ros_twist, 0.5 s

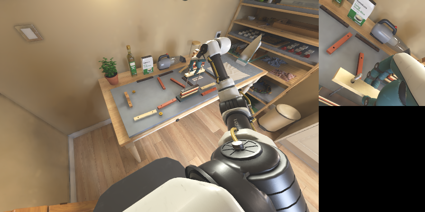R 524 -556 257, -1 0 -100, 100 -3 -1, 17, tips 14 30 124, 24 61 125, 6 62 125, -10 43 56, -22 41 51. Base. Head -29 49. Camera 79 -44 666, 55 -31 -78, -48 -88 2

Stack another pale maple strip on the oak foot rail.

twist: {linear: {x: -0.003, y: 0.001, z: -0.058}, angular: {x: -0.10, y: -0.03, z: -0.04}}
gripper: {position: 0.002}
thumb: {thumb_x: 0.002, thumb_y: 0.000, thumb_z: 0.001}
index: {index_x: 0.000, index_y: 0.000, index_z: 0.000}
middle: {middle_x: 0.000, middle_y: 0.000, middle_z: 0.000}
ring: {ring_x: 0.000, ring_y: 0.000, ring_z: 0.000}
little: {little_x: 0.000, little_y: 0.000, little_z: 0.000}
cmd_vel: {linear: {x: 0.000, y: 0.000}, angular: {z: 0.000}}
head: {pan: 0.00, tilt: 0.00}
